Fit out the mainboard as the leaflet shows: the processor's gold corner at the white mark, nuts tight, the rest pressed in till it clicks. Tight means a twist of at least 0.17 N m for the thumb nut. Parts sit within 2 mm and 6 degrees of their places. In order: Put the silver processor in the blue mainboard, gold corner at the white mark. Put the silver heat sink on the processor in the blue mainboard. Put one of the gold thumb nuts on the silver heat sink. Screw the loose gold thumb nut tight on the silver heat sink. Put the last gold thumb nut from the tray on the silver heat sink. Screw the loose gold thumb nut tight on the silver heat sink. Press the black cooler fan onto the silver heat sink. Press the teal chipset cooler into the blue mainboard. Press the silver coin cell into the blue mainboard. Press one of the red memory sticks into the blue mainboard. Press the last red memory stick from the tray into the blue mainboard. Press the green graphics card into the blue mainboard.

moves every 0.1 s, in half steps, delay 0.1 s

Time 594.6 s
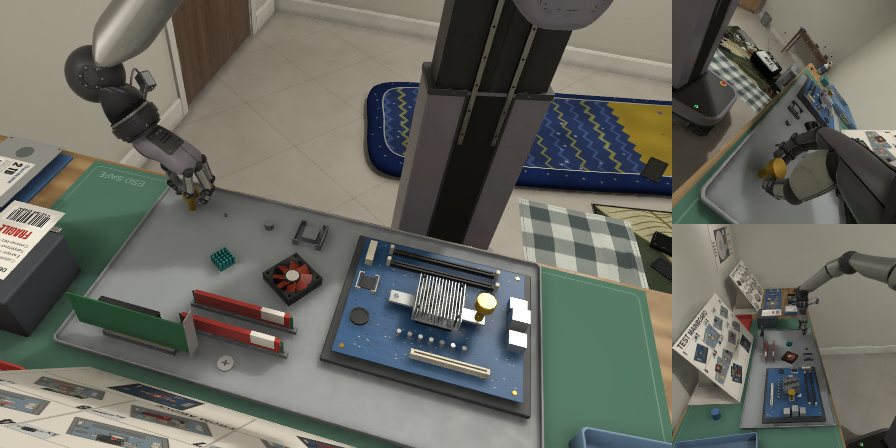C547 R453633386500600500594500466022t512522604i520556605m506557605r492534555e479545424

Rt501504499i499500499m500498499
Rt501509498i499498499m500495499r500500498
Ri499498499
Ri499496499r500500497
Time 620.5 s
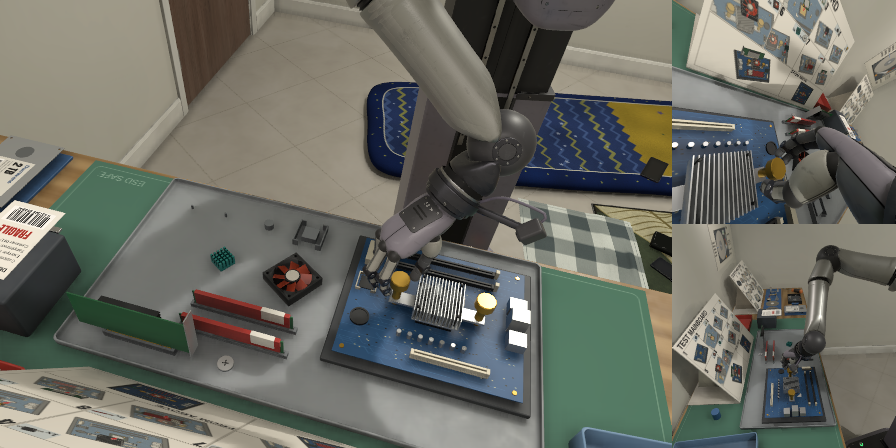C547 R528625343500600500411500455030t513518604i520561605m506561605r492534555e501534388

R503498502500428500500
R503498502500428500500
R502498501500428500500
R502498501500428500500e460500550
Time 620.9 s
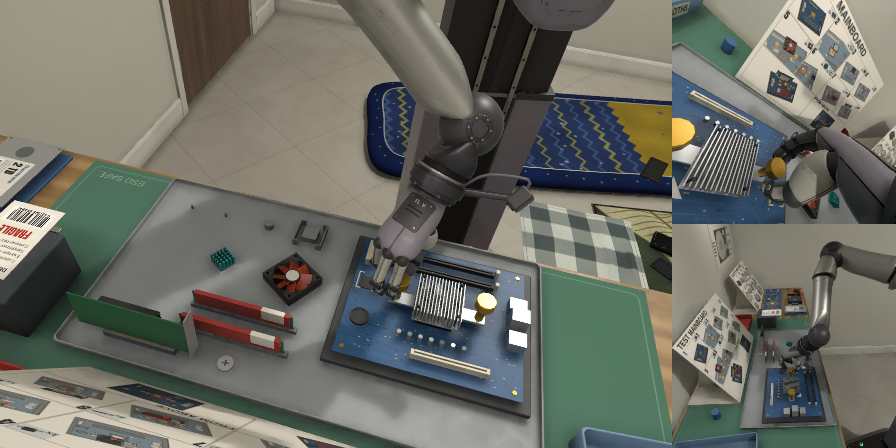C547 R528625343500600500436500423030t513518604i520561605m506561605r492534555e496532394

R502498501498428499500
R500500503498428499500
R500500503500426500500
R500498500500428500500
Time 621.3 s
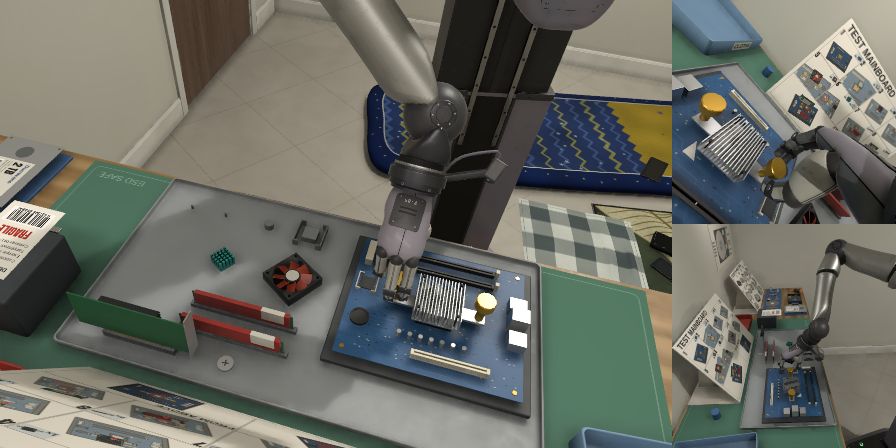C547 R528625343500600500473500404030t513518604i520561605m506561605r492534555e490532402

R500498500500428500500
R500498500500428500500
R502498501500428500500
R502498501500428500500
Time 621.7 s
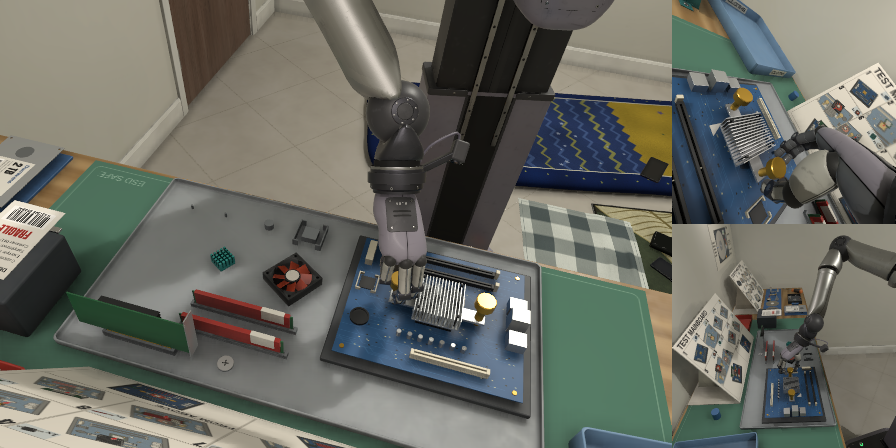C547 R527625343500600500515500401030t513518604i520561605m506561605r492534555e488529406

R502498501500428500500
R502498501500428500500
R502498501500426500500
R502498501500426500500
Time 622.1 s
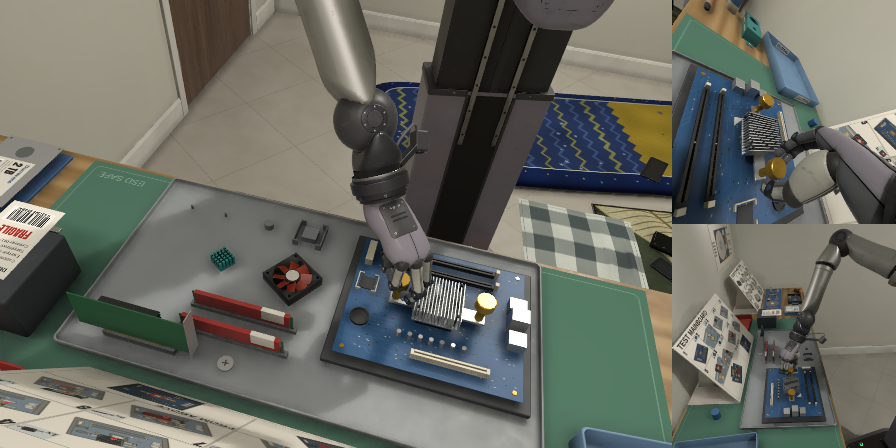C547 R527625343500600500553500415030t513518604i520561605m506561605r492534555e492524403

R502500501501428498500e531494464
R502500501503428500500
R503498500500428500500
R503498500500428500500
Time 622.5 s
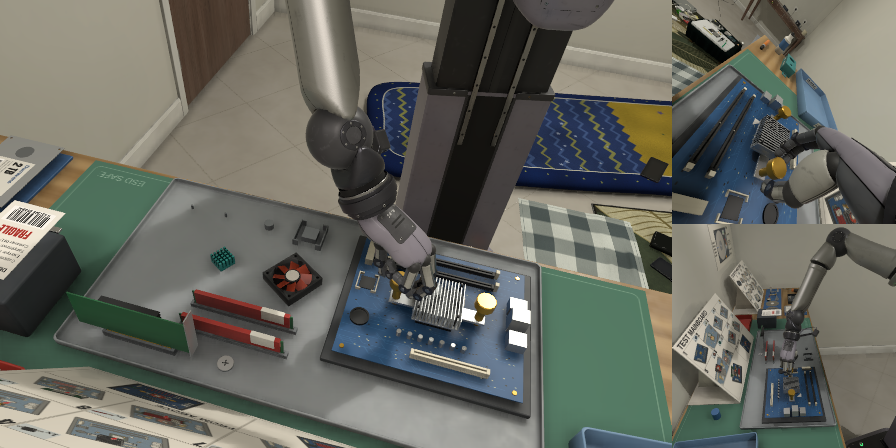C547 R527625343500600500583500445030t513518604i520561605m506561605r492534555e496523397

R502498501500428500500
R502500501502428501500
R502498501500428500500
R503498500500428500500
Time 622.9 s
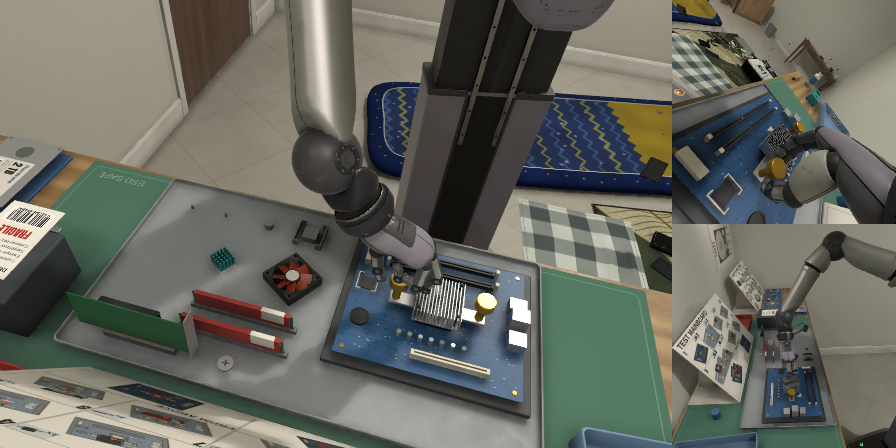C547 R527625343500600500599500483030t513518604i520561605m506561605r492534555e501525392

R502498501500428500500
R503498500500428500500
R502500501500428500500t500504500i500495500m500495500
R503498500500428500500
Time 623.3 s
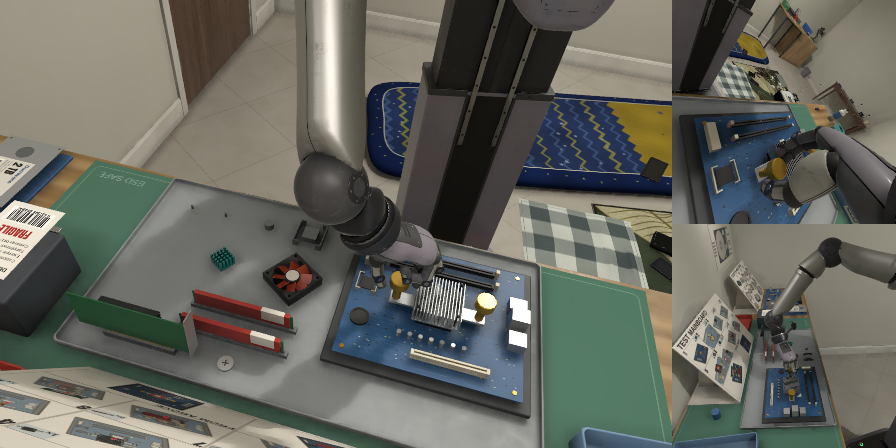C547 R527625343500600500597500525030t513518604i520561605m506561605r492534555e506529386

R502498501502426501500t500504500i500495500m500495500
R502498501502426501500t500504500i500495500m500495500
R502498501500438500500i500495500m500499500
R502500501500460500500t500499500i500499500m500499500
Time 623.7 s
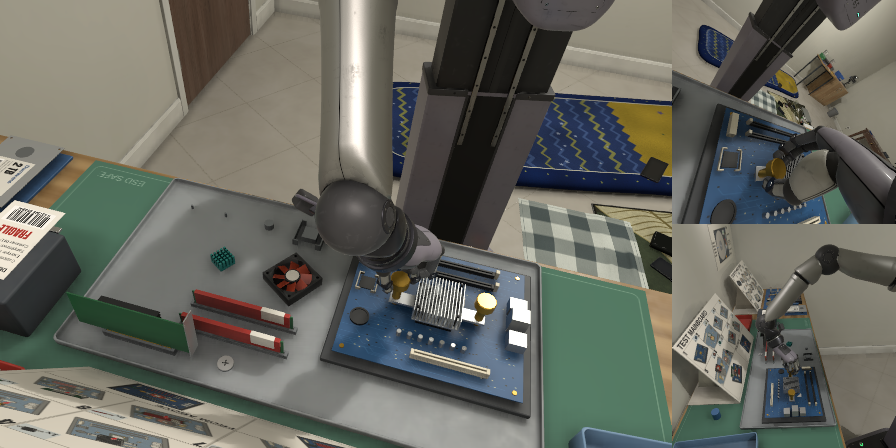C547 R527625343500600500578500562021t513522604i520556605m505556606r492534555e512533380

R502500501499486502500t500511497i499494498m500494497r500500499
R502500501499510502500t502523492i498489496m499488495r500500497
R502498501499546502500t502526490i498487495m499487494
R502498501500586500500t503526490i498486496m499487495
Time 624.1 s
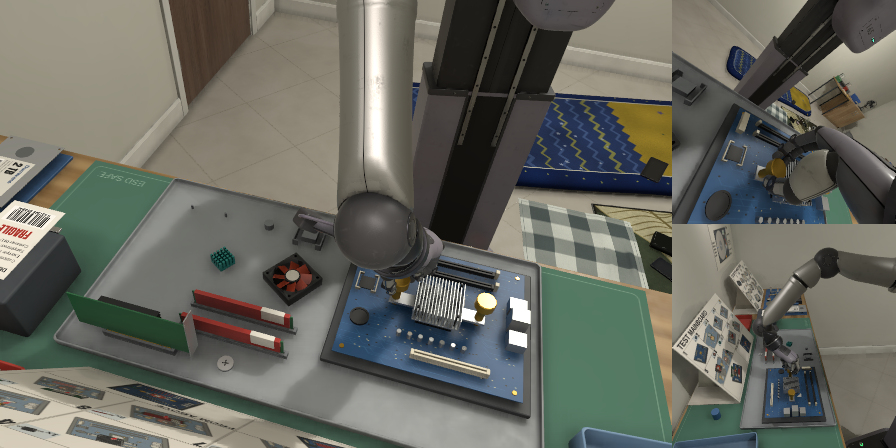C547 R527625343500600500568500574018t513523604i520554605m505554605r492534554e515534379

R502498501500620500500i498486495r500500498e439466548
R502498501500638500500t503525490r500500498
R500498503500620500500m500487494r500500498
R500498503500576500500
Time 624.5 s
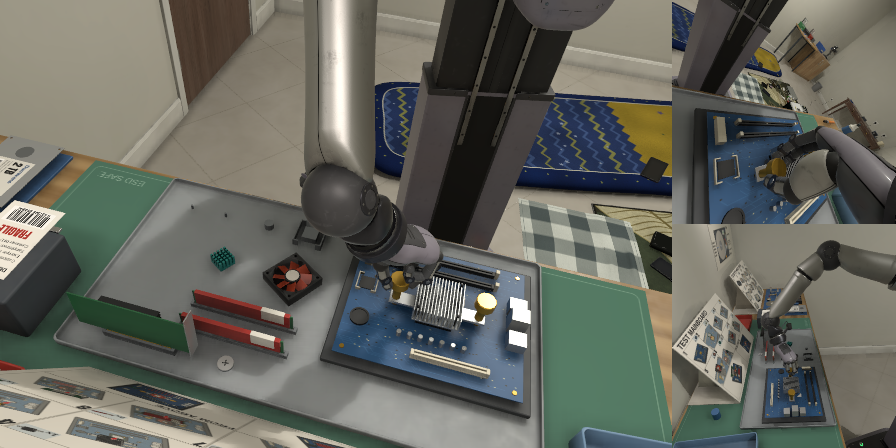C547 R527625343500600500597500525017t513524604i521553605m505554605r492534551e506529386

R502498501500534500500i497488495r500500498
Rt503523491i497488496m500488495
Rt503519494i498490497m499490496r500501498
Rt503518494i498491497
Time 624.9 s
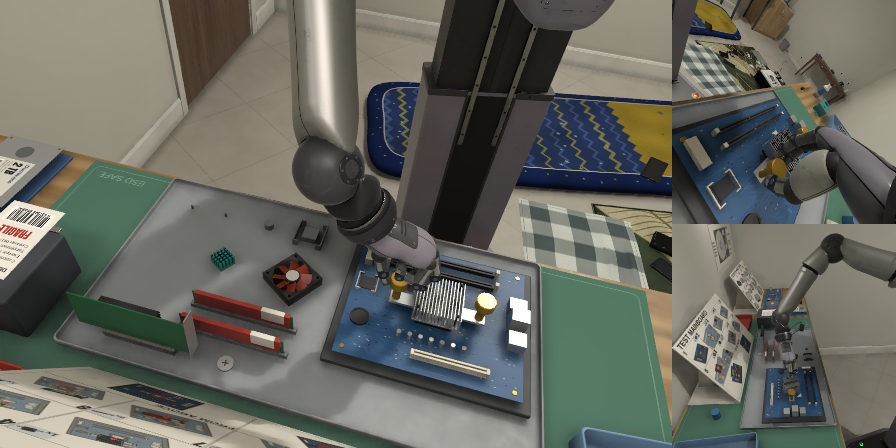C547 R527625343500600500600500492017t512524604i520553605m506554605r492534549e502526390

R500498500500508500500r500501499
R500498500500546500500r500501499
R500498500500590500500
R502498501498626499500t502520493i498488496m500489496
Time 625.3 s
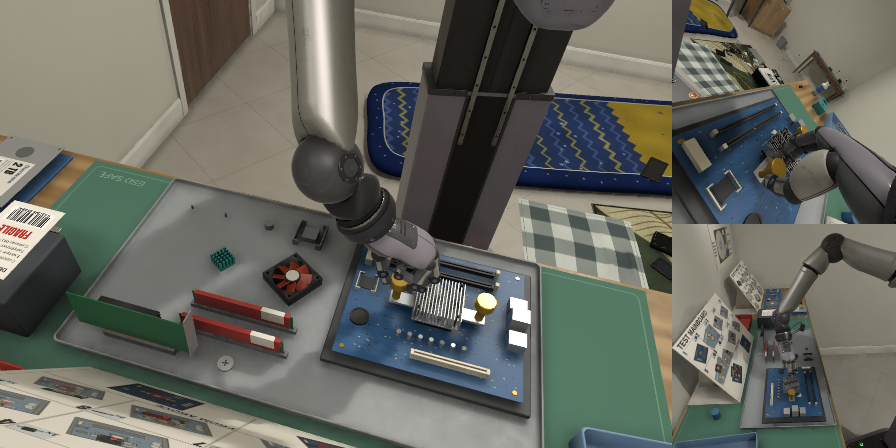C547 R527625343500600501599500485017t513524604i520554605m504554605r492535548e501526391

R502498501498640499500t502523491i498487495m500488495
R502498501500644500500
R502498501502644501500e448538559
R502498501502644501500t502524491
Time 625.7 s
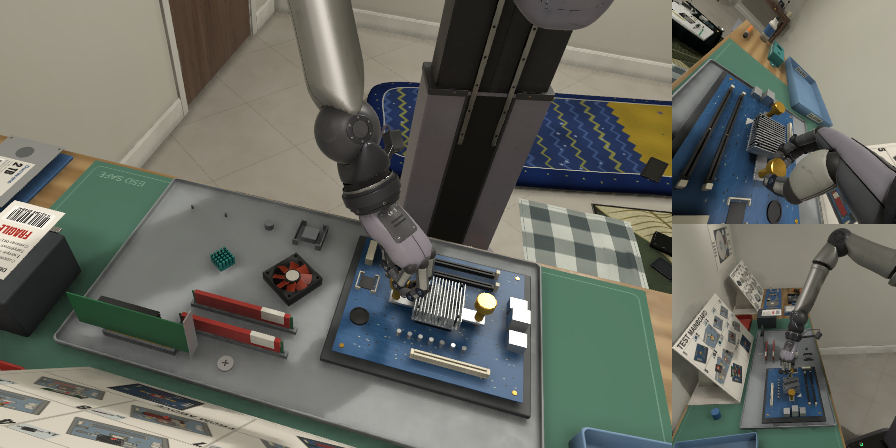C547 R528625343501600500563499422017t513524604i520554605m505554605r492536547e493524402

R500498503502646501500
R500498503502646501500
R500498503499646502500
R502498501499644502500
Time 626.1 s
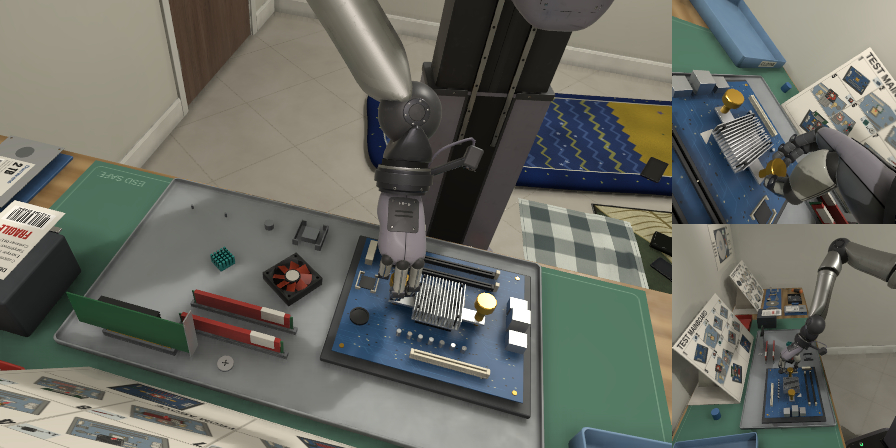C547 R528625343501600501485501401017t513524604i520554605m505554605r492536547e488532404

R502498501499644502500
R502498501500644503500e572520419
R502498501500646503500
R502498501500646503500t502523491i498488496
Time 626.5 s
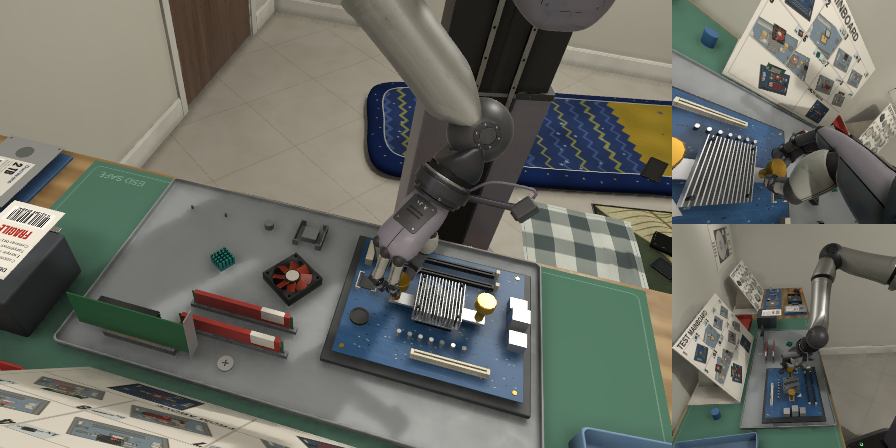C547 R528625343501600500417501445017t513524604i520553605m505554605r492536547e499534390

R503498502500646500500
R503498502500644500500
R503498502500644500500
R503498502500644500500
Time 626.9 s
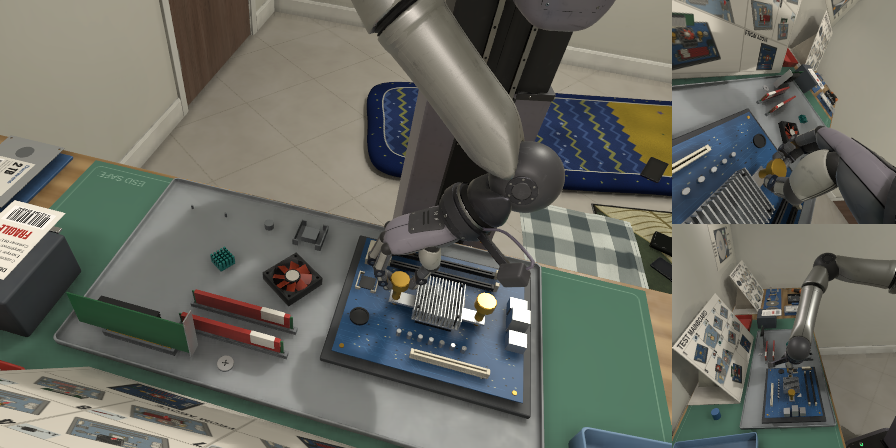C547 R527625343500600500403500525017t513524604i520553605m505554605r492536547e508539382

R503498502500638500500
R503498502500598500500
R503498502500554500500
hold
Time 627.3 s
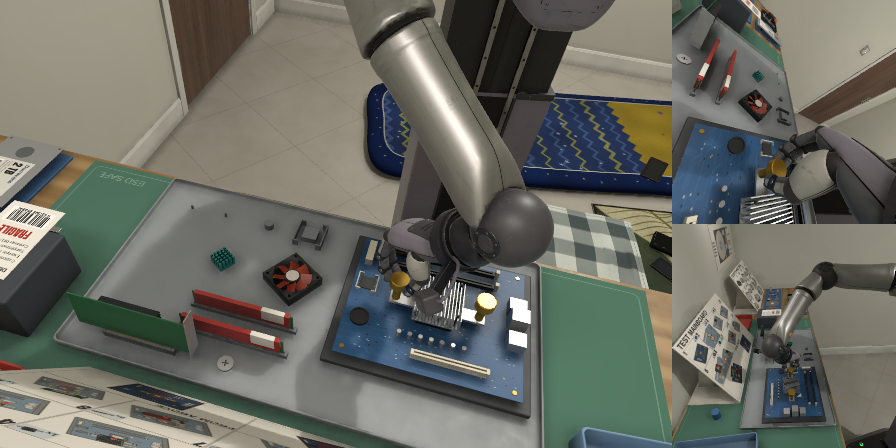C547 R527625343500600500448500585017t513524604i520554605m505554605r492536547e511545380

R503498502500504500500
Rt501522492m500489496
hold
R503498502500498500500t500512497i499494499m500494498
R503498502500496500500t501500500i500499500m500499500
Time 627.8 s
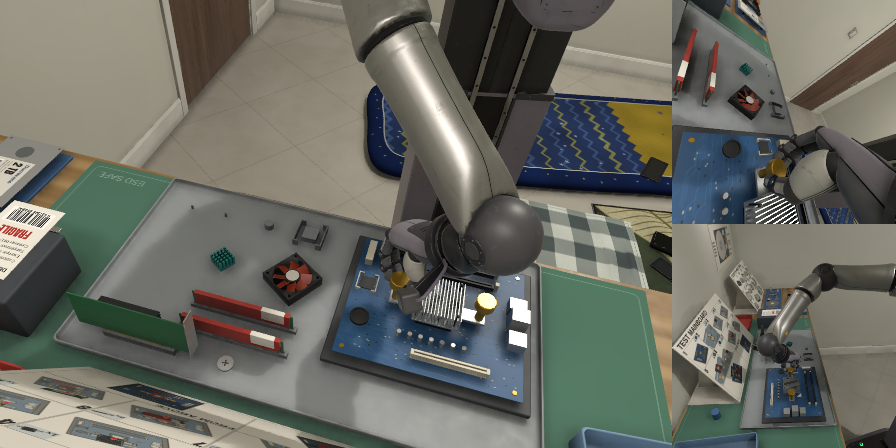C547 R527625343500600500455500589017t513524604i520554605m505554605r492536547e511546379

R503498502500492500500t500498500i500501500m500501500e497504500
R504498501500484500500t500498500i500503500m500503500e497502500
R503498500500460500500t499497500i500504500m500504500
R502498501500422500500t499496500i500505500m500505500r500499502
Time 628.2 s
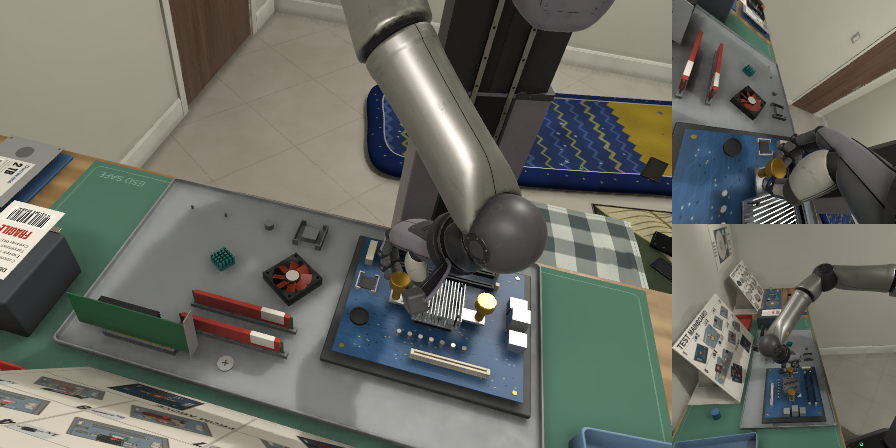C547 R528625343500600500450500587022t513521604i520556605m505556606r492536547e511546380

R500498503499388502500r500499504
R500498503499370502500t500498500r500499504
R502498504500364500500m501501500r500499505
R503498502500362500500r500499504
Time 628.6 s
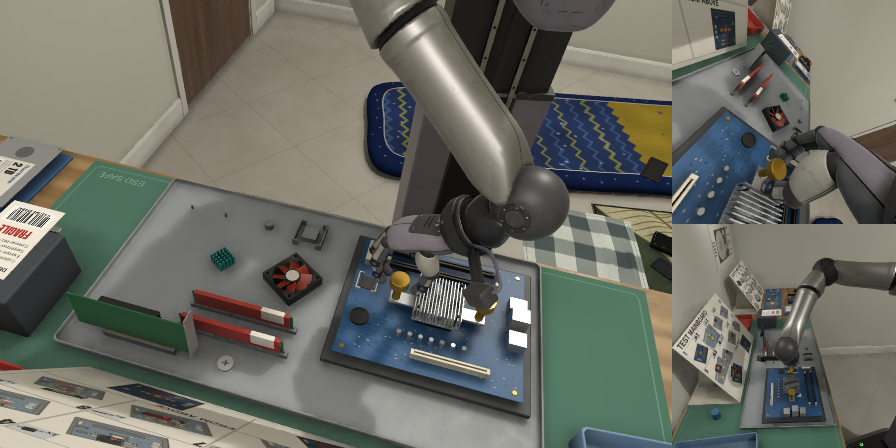C547 R527625343500600500409500543030t512518604i520561605m505560606r492535551e510542381

R503498502500362500500r500499504e451472540
R503498502500362500500r500500502
R502498504500362500500
R503498502500362500500
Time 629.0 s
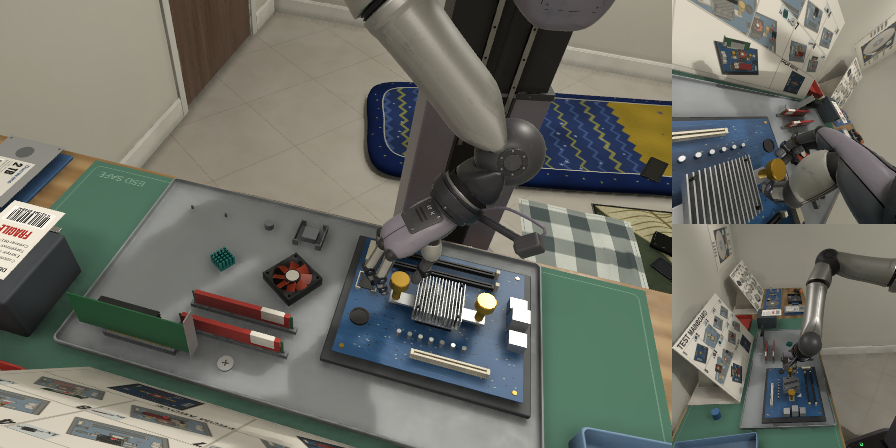C547 R527625343500600500406500465030t512518604i520561605m506561606r492534555e503537386

R503498502500362500500
R503498502499362502500
R500498503499362502500e436494590
R500498503498362499500
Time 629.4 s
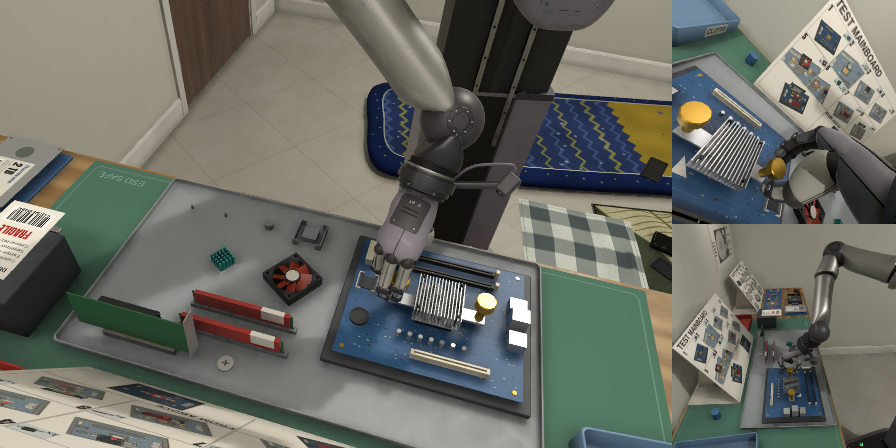C547 R528625343500600501459501409030t512518604i520561605m506561606r492534555e492533398

R502498501498360499500
R500498500498360499500
R500496497498362499500
R498496496500362500500
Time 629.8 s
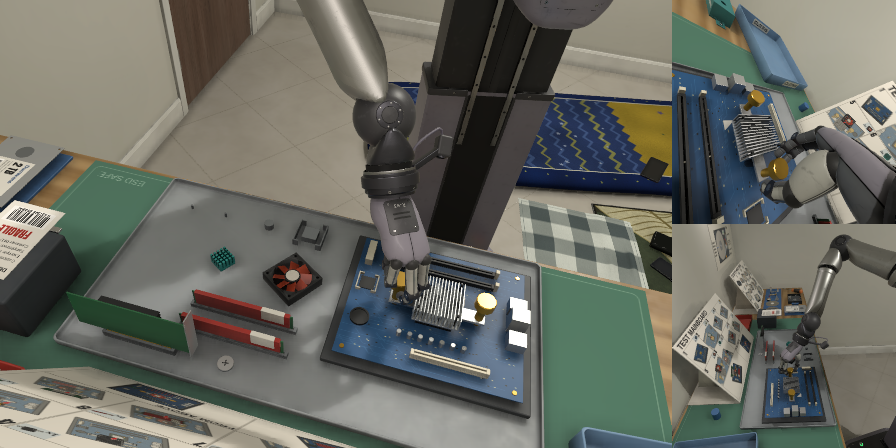C547 R528626343500600500537500407030t512518604i520561605m506561606r492534555e488529406

R497496498500362500500
R499498502502362501500
R500498503503362500500
R503498502503362500500
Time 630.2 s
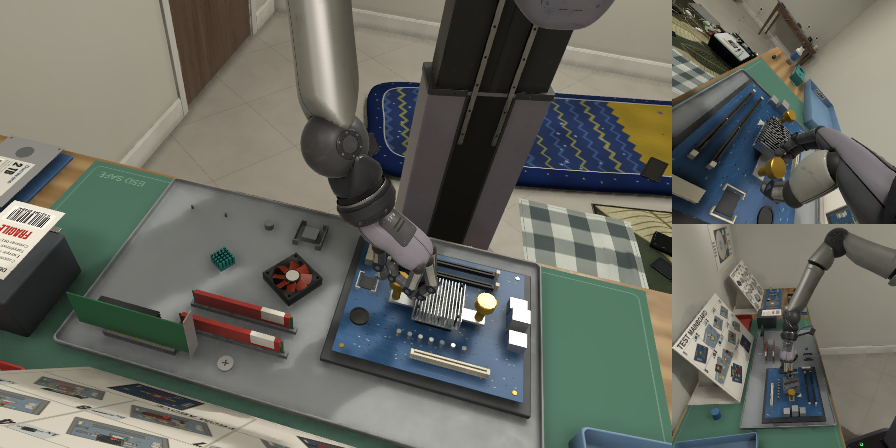C547 R527625343499600499592500461030t512518604i520561605m506561606r492534555e498523396

R503498502503362500500e565542431
R503498502502362501500
R503498502502362501500t500505500i500494500m500494500
R504498501500362500500
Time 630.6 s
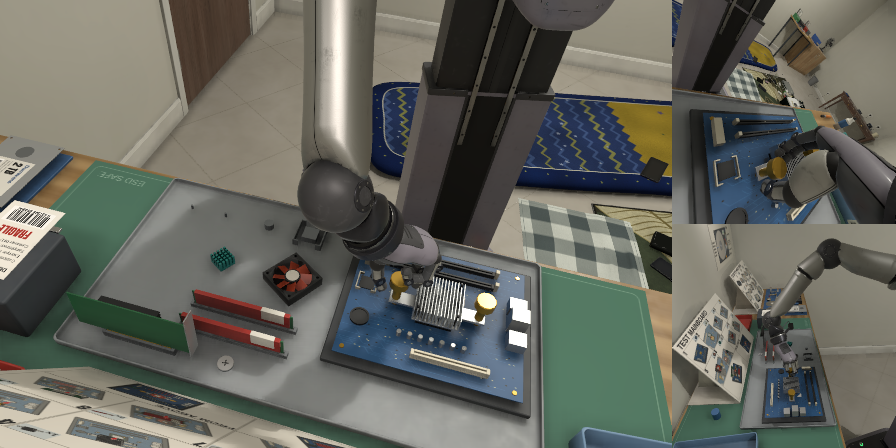C547 R527625343499600499592501538030t512518604i520561605m506561606r492534555e508529384

R504498501503386500500i500494500m500494500
R503498502503426500500t500504500i500495500m500499499
R500498503502472501500t500502500i500499499
R500498503500506500500t501511497i499493498m499493497r500500499
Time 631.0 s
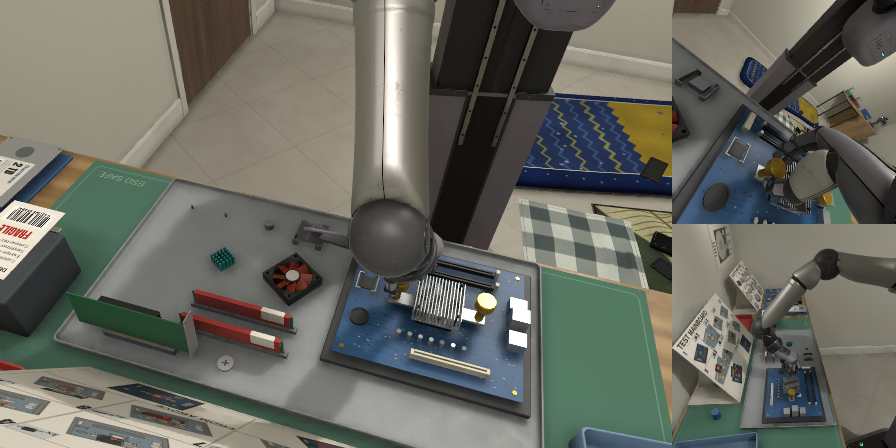C547 R528625343500600500554500584021t513522605i520555606m506556606r492534555e518534377

R500498503500542500500t502522492i498488496m499487495r500500498
R502498501500582500500t502523491
R502498501500614500500t502521493m500489496r500500498
R502496501500632500500m500488496r500500498e432460553
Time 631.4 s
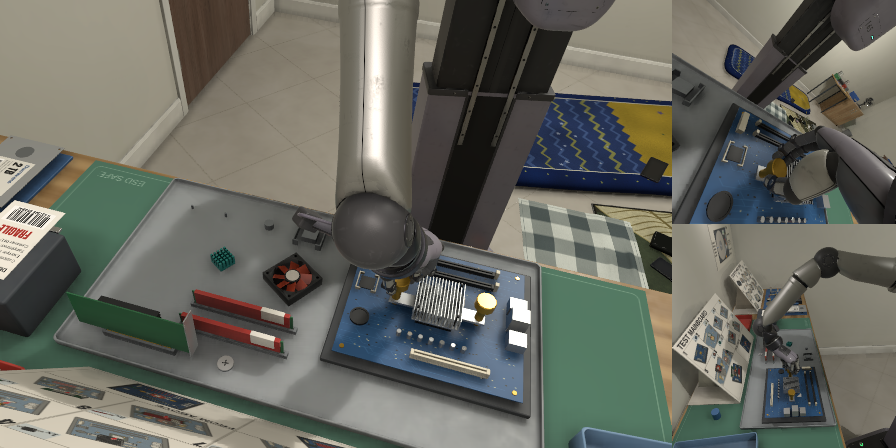C547 R527626343500600500574500567017t512524604i520554605m505554605r492534553e515533379

R502496501500638500500r500500498
R502498501500640500500t503523491i498488496r500500498
R502498501500640500500t503524490i498487495m499487494r500500498
R502498501500640500500t503525490m499486494r500500498
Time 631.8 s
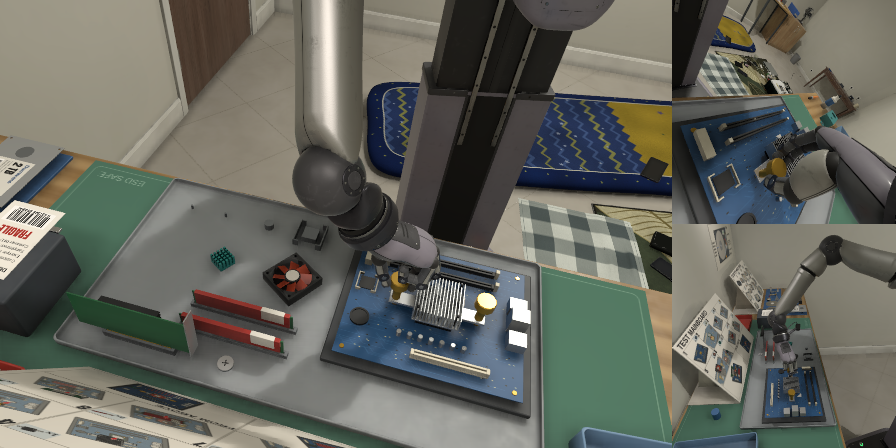C547 R527626343500600500600500495017t512524604i520554605m505554605r492534551e504527388

R502498501500640500500t503524491i498487496m500487495r500500498
R502498501500638500500t503523491i498488496r500500498
R502498501499638502500
R503498502500638500500t502521492i498490496m499489495r500501499e438560566
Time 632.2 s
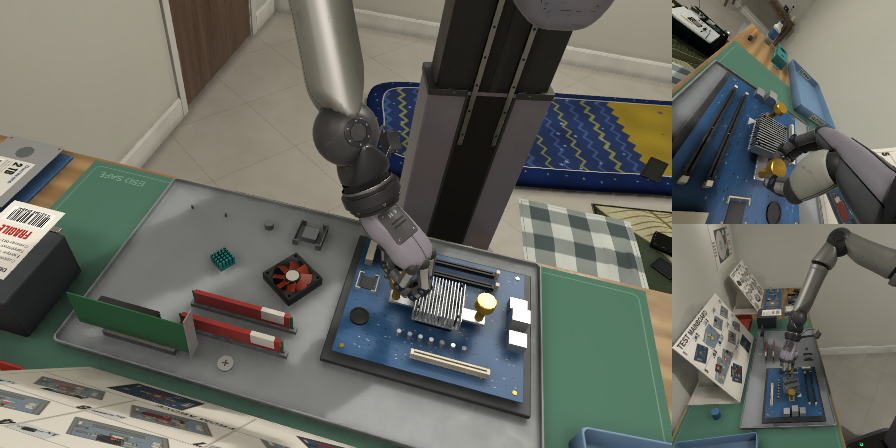C547 R528626343501600500566500425017t512524604i521553605m506554605r492534549e495523399

R502498504502638501500t502520493i498491497m499490496r500501499
R500498503502638501500t503519493
R500498503500638503500t504519494r500501499
R500498503499638502500
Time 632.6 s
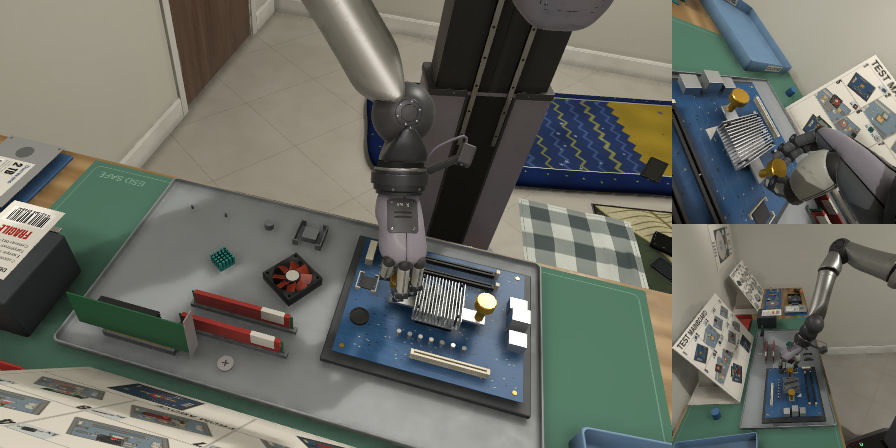C547 R528626343501600501493501400017t512524604i521554605m505554605r492535548e487532407

R502498501499638502500i498490497e555516418
R502498501499638502500
R502498501500638503500
R503498502500638503500
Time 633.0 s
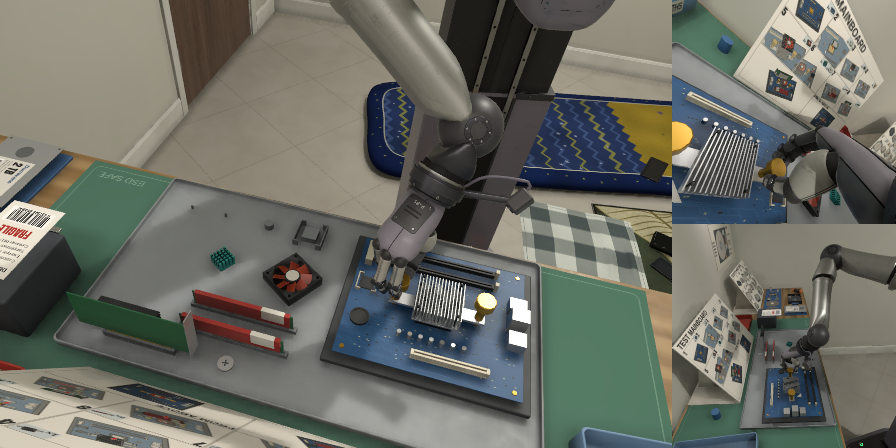C547 R527625343501600500424501435018t514524604i521554605m505554605r492536547e495535395

R503498502499640502500
R503498502500640500500
R503498502500638500500
R503498502500638500500t501519494i498491497m500492497r500501500e534540473
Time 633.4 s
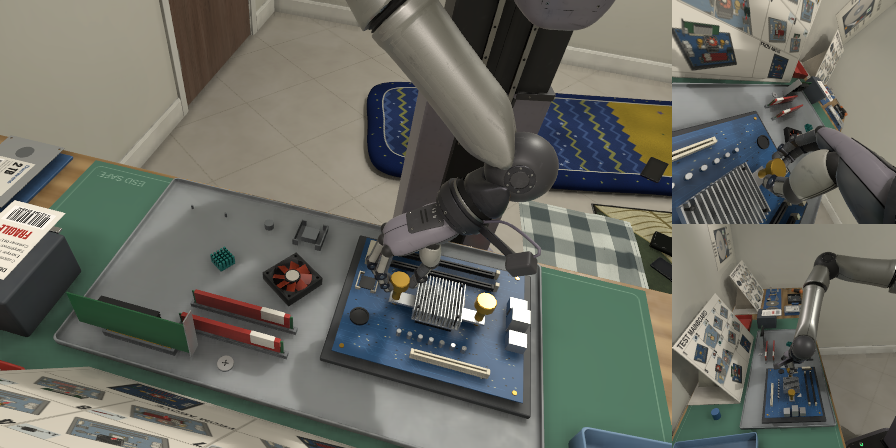C547 R527626343500600500400500510018t513523604i520553605m505553605r492536547e505539384

R503498502500638500500
R503498502500638500500
R504498501500614500500
R504498501500572500500
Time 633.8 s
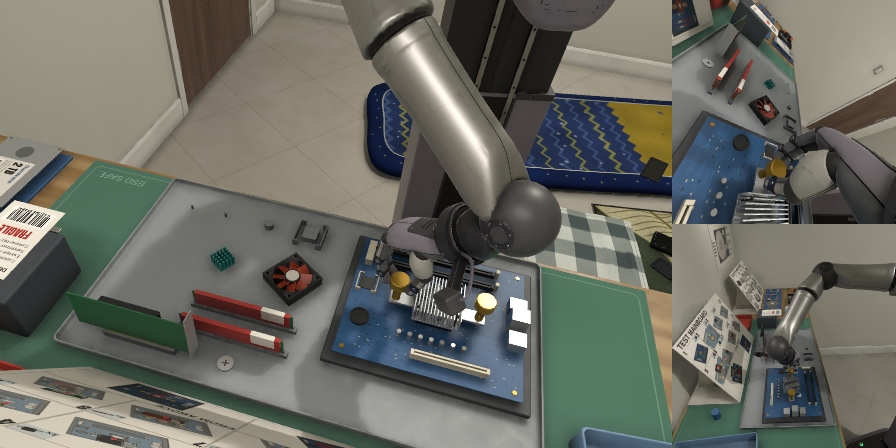C547 R527626343500600500437500577018t511523604i520553605m506554606r492536547e510545380

hold
hold
hold
hold
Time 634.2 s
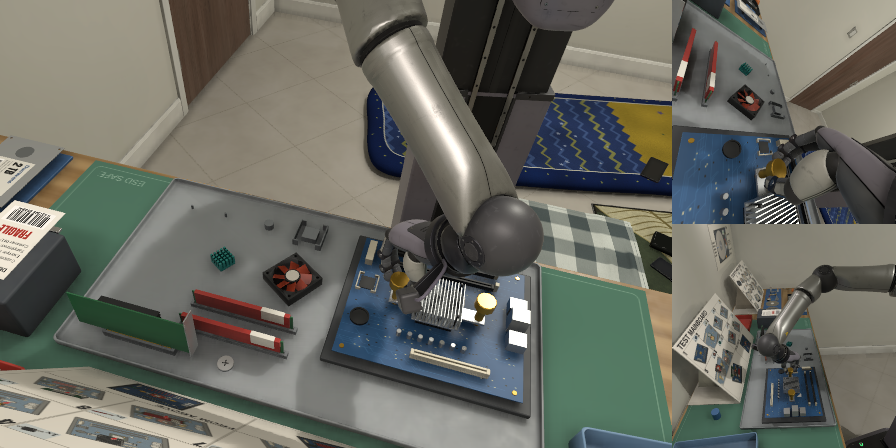C547 R527626343500600500456500590018t511524604i520553605m506554606r492536547e511547380

R503498502500496500500t502509498i499496499m499495499
R503498502500494500500t500499500i500499500m500499500
R503498502500488500500t500499500i500502500m500501500
R504498501500476500500t500498500i500503500m500503500
R503498500500446500500t500497500i500504500m500504500
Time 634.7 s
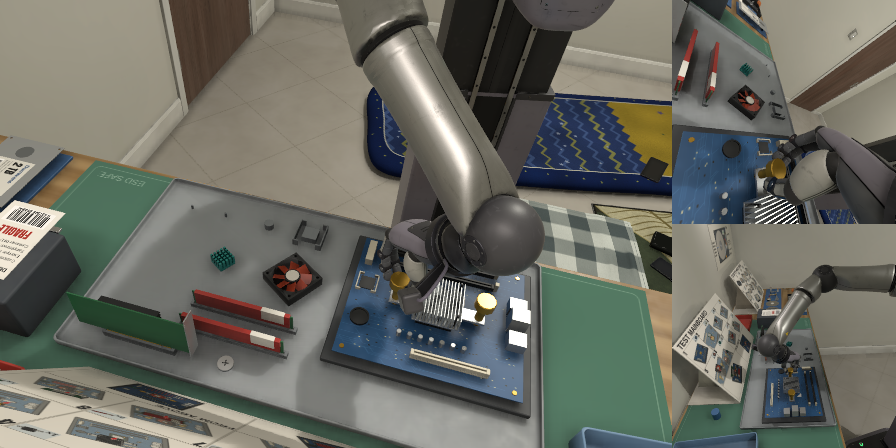C547 R527625343500600500454500589021t511522605i520554606m506555606r492536547e511547380

R502498501500416500500t500495500i500505500m500506500r500499502
R502498501500394500500t501497500i500504500m500504499r500498505
R502498504500384500500r500498506
R503498502500382500500r500498505e470472522
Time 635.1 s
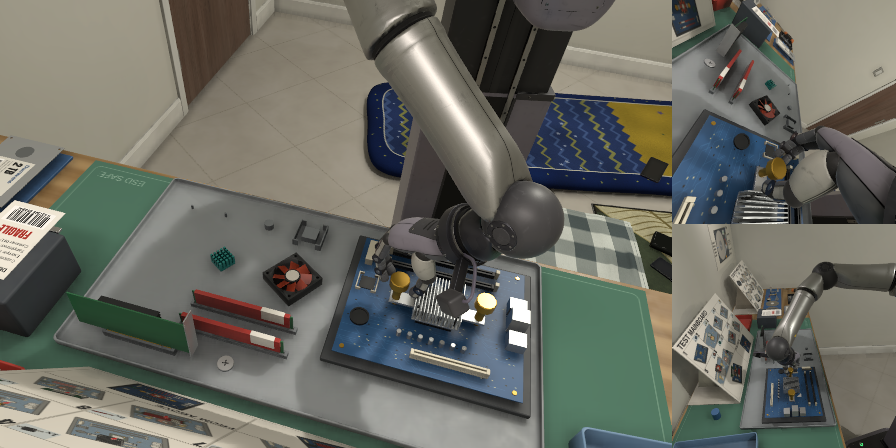C547 R528626343500600500423500564030t511518604i520560606m506561606r492535549e510544380

R503498502500382500500t501500500r500499504
R503498502500382500500
R503498502500382500500t501505500i500495500m500496500
R502498504500382500500t500505500i500494500m500495500
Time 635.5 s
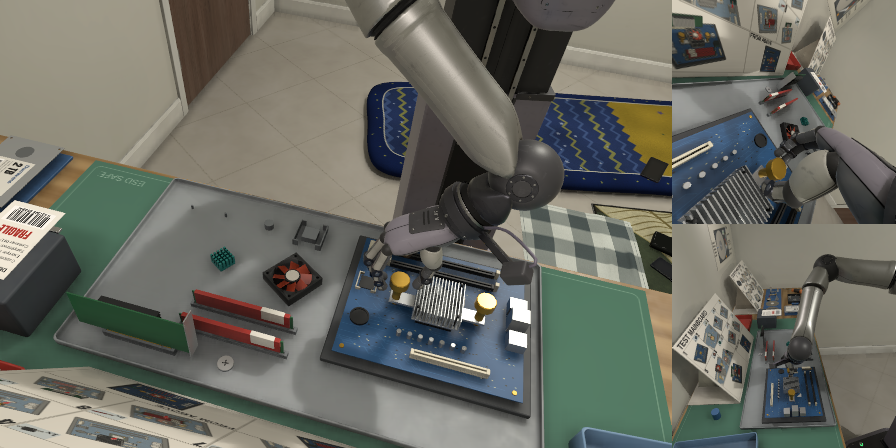C547 R528626343500600500400500502031t512518604i520561606m506561605r492533555e506540384

R502498504500390500500t500505500i499494500
R502498504500418500500t500504500i499494500m500495500
Rt500499500i500498500m500495500
R504498501498494499500m500495500
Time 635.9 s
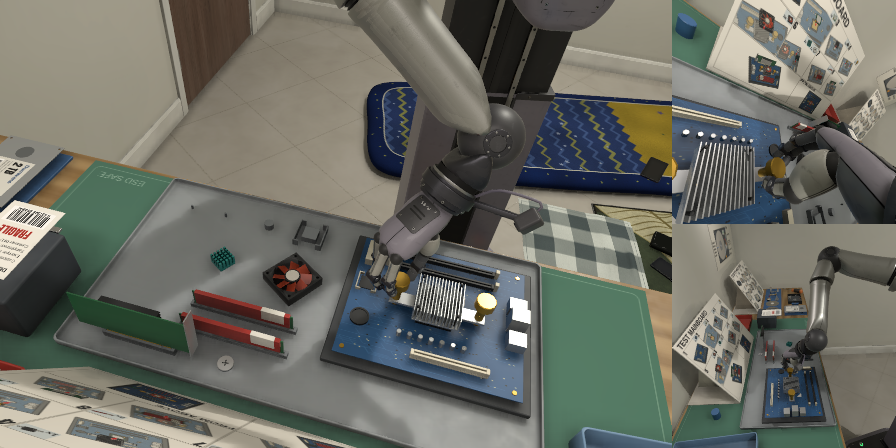C547 R527625343500600500418500443021t513522605i520556606m506556605r492534555e498535391

R504498501498522499500t500507498i499493498m499498499
R506498499500558500500t502520494i498488496m499493496r500501498e524514473
R503498500500584500500t503530488i497482494m499487493r500500497
R503498500500584500500t504531487i497482493m499486493
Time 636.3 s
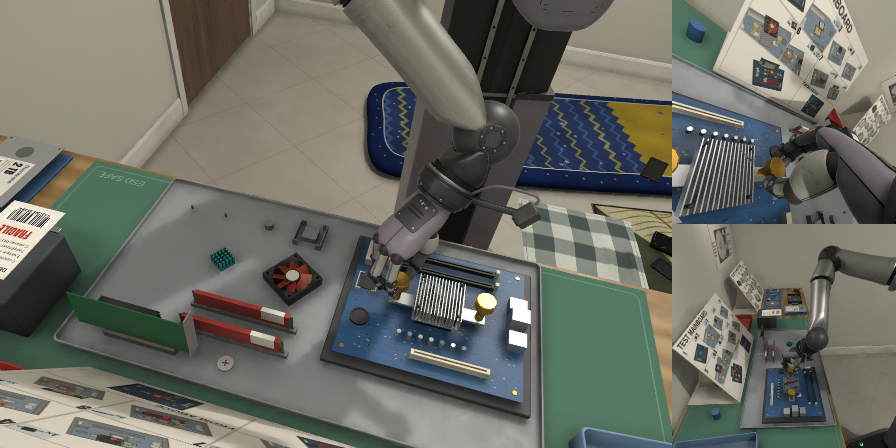C547 R527625343501600500416500446019t512523604i520555606m505554605r492534555e498536390

R502498501500568500500t506530487i497482493m499485493r500500498
R503498502500550500500r500500498
R503498502500544500500t509530487r500500498
R503498502502540501500r500500498
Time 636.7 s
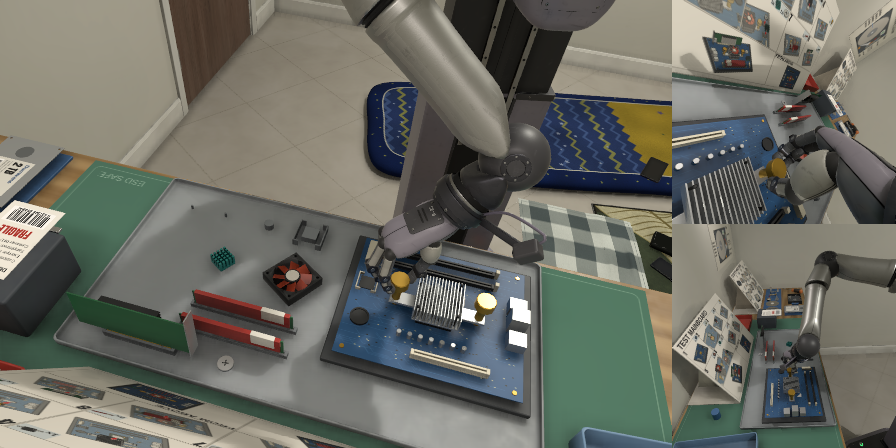C547 R528626343501600500401501486016t509525604i520553605m504554605r492534552e504538385

R502498501502540501500
R502498501500540500500m501486494r500500498
R502498501499540502500
R502498501500540500500
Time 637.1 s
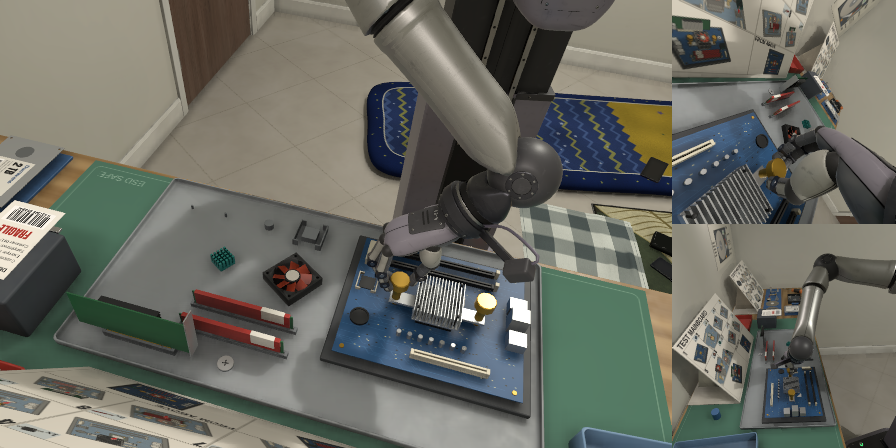C547 R528626343500600500400500509016t509525604i520553605m504553605r492534550e506540383

R501498498500540500500t510530486r500501499
R501498498500540500500
R501498498500540500500
R500498500500540500500
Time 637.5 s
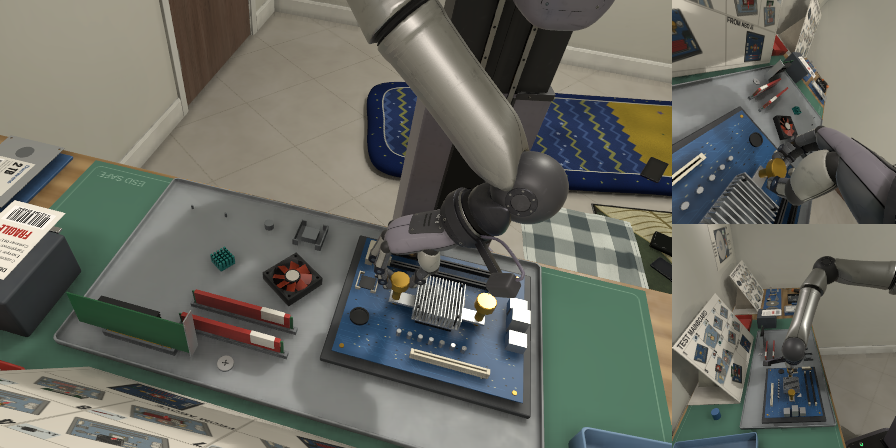C547 R528626343500600500405500531016t508525604i520553605m505554605r492535548e508541382

R500498500500540500500t512530486r500501499
R500498500499540502500
R500498500499540502500
R500498500500540500500
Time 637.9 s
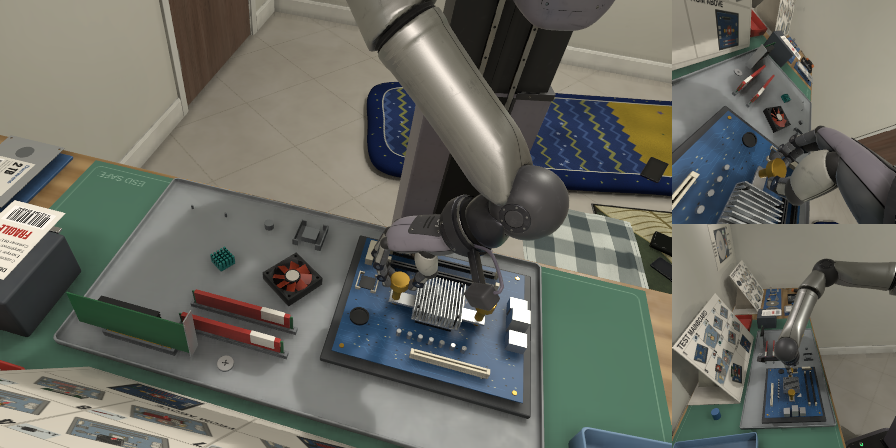C547 R528626343500600500414500552016t508525604i520553605m505554605r492536547e510543381

R498498499500540500500
R498498499500540500500
R500498500500540500500t514530486i497482493
R500498500500540500500
